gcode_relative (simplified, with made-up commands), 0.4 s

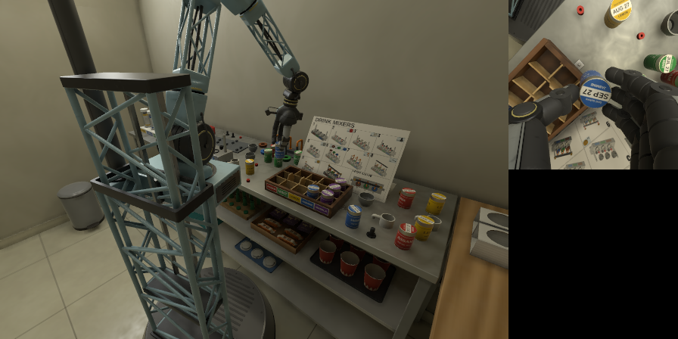R 501 -141 983, -3 19 -98, 86 50 7, 41, tips 0 -31 176, 30 25 177, 0 33 179, -30 26 177. Base. Camera -435 -510 1367, 78 43 -46, 47 -88 -3

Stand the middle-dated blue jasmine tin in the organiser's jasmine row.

G91 G1 X-36.5 Y-82.9 Z0.4 A0.0 B0.0 C0.0 S26.3
